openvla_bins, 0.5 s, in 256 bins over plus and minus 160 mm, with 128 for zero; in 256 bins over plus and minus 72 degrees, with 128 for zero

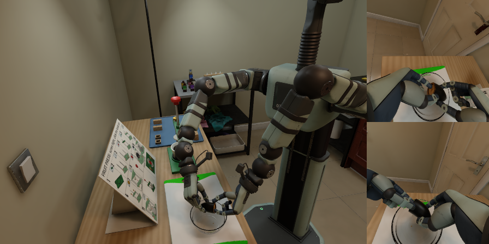R 76 287 728, 59 79 15, -40 45 -79, 12, tips 12 23 105, 12 58 106, 6 37 53, -8 37 47. L 110 281 711, -86 28 43, -9 -91 41, 8, tips 13 -25 104, 13 -54 105, 6 -36 62, -8 -34 56. Base. Camera 1529, -7 -89 -45

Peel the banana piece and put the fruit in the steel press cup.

128 128 128 128 128 128 0 128 128 128 128 128 128 128 128 128 128 128 128 135 126 125 128 128 128 25 128 128 128 128 129 128 128 128 128 128 128 128 128 128 128
